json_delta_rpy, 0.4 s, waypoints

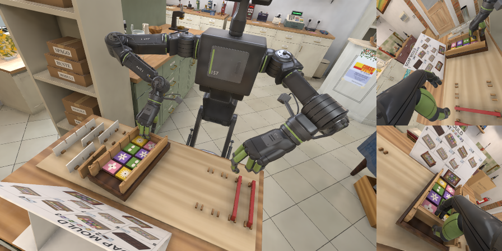R 396 -241 85, 0 -1 -100, 99 -15 0, 22, tips 15 29 124, 24 65 125, 6 65 125, -10 41 63, -22 40 58. L 557 155 250, 0 0 -100, -47 88 0, 60, tips 15 -9 125, 24 -84 125, 6 -84 126, -10 -40 66, -21 -39 59. Base. Camera 926 52 647, -75 -18 -64, -31 95 10

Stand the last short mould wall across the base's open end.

{"right": {"position": {"x": 1.4, "y": -1.1, "z": 12.3}, "rotation": {"roll": 0.0, "pitch": 0.1, "yaw": -0.5}, "grip": 0.23, "thumb": {"thumb_x": 0.1, "thumb_y": 0.7, "thumb_z": 0.1}, "index": {"index_x": -0.1, "index_y": 0.5, "index_z": 0.1}, "middle": {"middle_x": 0.0, "middle_y": 0.5, "middle_z": 0.0}, "ring": {"ring_x": 0.0, "ring_y": 0.1, "ring_z": 2.4}, "little": {"little_x": 0.4, "little_y": -0.1, "little_z": 0.6}}, "left": {"position": {"x": 0.0, "y": 0.1, "z": 0.0}, "thumb": {"thumb_x": 0.1, "thumb_y": 0.3, "thumb_z": 0.0}, "index": {"index_x": 0.0, "index_y": -0.2, "index_z": 0.0}, "middle": {"middle_x": 0.2, "middle_y": -0.4, "middle_z": -0.1}, "ring": {"ring_x": 0.0, "ring_y": -0.1, "ring_z": -0.1}, "little": {"little_x": 0.2, "little_y": 0.0, "little_z": 0.1}}}
